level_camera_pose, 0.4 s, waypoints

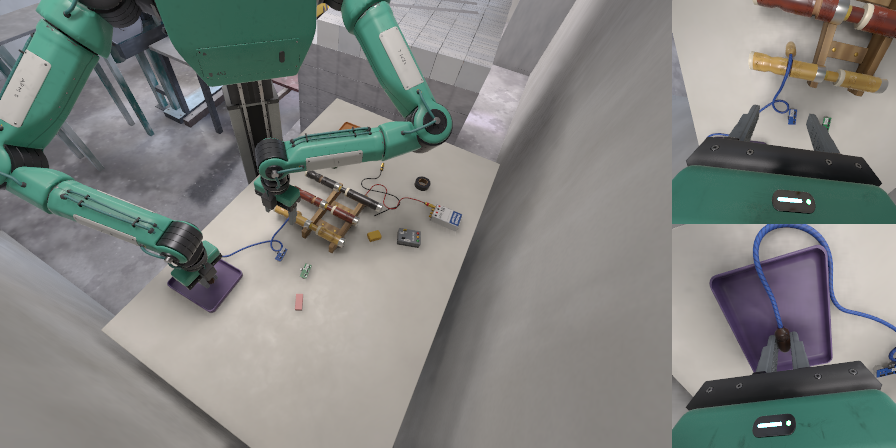R -300 790 327, 1 100 1, 54 -1 84, 18. L -114 695 489, -1 100 -1, 87 0 -50, 70. Base. Camera 822, 5 83 55, 100 -6 0
R425697332501600501554499584018 L471674372499600499587500450070 B500500500

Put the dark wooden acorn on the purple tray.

R425700332501600500554499584000 L471673373500600500587500450070
